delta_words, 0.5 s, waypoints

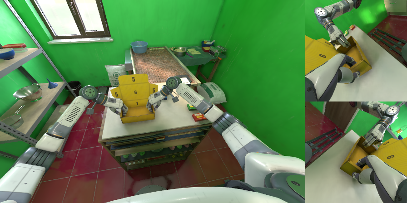R 13 519 438, -2 100 3, -99 -1 -16, 4, tips 17 48 123, 23 68 125, 6 68 125, -10 42 52, -22 42 51. L -204 520 399, 6 100 5, -98 7 -17, 4, tips 17 -47 123, 23 -66 124, 7 -66 124, -10 -43 53, -22 -42 50. Base. Head -9 46. Camera 573, 0 71 70, 100 0 0

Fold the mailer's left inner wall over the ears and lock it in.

R left 2 down 5 away 1 tipnear 2 ccw 1 tipright 2 open 8t500495500i500505500m500504500r500500500l501499501 L right 3 down 4 away 1 tipnear 2 tipleft 1 open 8t500505500i500495500m500495500r500500501l501501501 B500500500 E501500
